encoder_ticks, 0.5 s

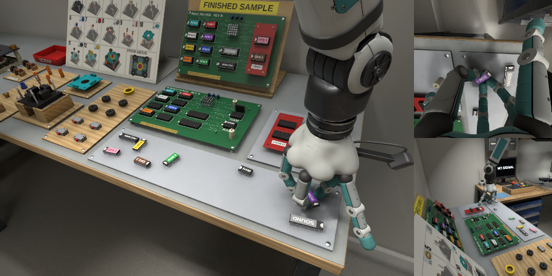R joints 15 53 98 0 29 -164, 582 -137 14, 0 0 -100, -86 51 0, 14, tips 0 -15 146, 104 -34 137, 8 12 146, -9 12 146, -107 -35 134. Torso joints 807. Camera 269 -257 406, 48 60 -64, 74 -67 -7
2217,2650,3158,2049,2383,179,14,0,-15,146,104,-34,137,8,12,146,-9,12,146,-107,-35,134,807

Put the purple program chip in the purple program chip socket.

2165,2571,3202,2050,2420,381,0,0,-7,142,97,-32,141,5,6,143,-5,6,143,-98,-32,140,806
